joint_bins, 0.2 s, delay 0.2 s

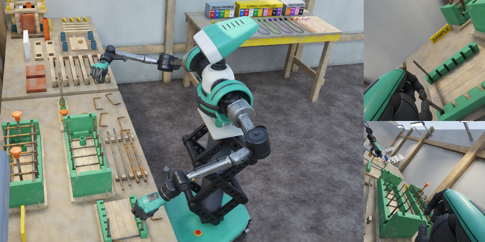R joints 49 54 -23 72 122 -72 -67, 577 -302 239, 26 51 -82, 37 73 57, 9, tips 18 30 106, 18 64 108, 6 43 74, -10 40 66, -21 39 60. L joints 71 95 -83 91 92 -25 -1, 494 561 119, 19 2 -98, -98 -6 -19, 0, tips 18 -35 107, 19 -53 108, 6 -45 62, -10 -43 56, -20 -38 54. Torso joints 267. Base. Camera 696 1618 1284, -25 -80 -55, -97 25 7

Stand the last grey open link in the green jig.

128 128 128 128 128 128 128 24 128 128 128 128 128 128 128 128 128 128 128 128 128 128 128 132 132 137 132 128 115 129 0 128 128 128 128 128 128 128 128 128 128 128 128 128 128 128 128 128 128 128
